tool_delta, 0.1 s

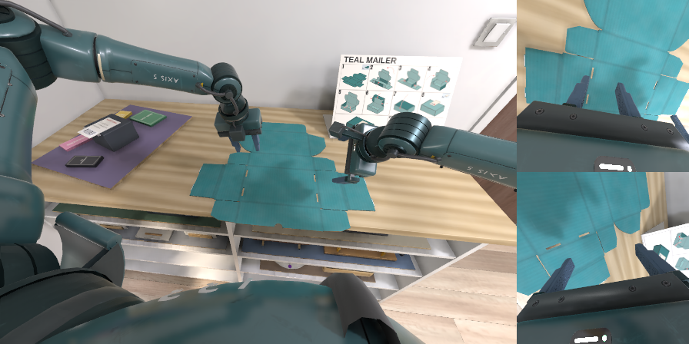R 224 358 408, -10 79 61, 19 -58 79, 110. L -32 358 462, 18 96 23, 98 -16 -10, 48. Base. Head 22 45. Camera 473, 0 71 71, 100 0 0

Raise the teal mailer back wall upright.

R498496510500501501462 L494495530500500500500 B500500500 E499500
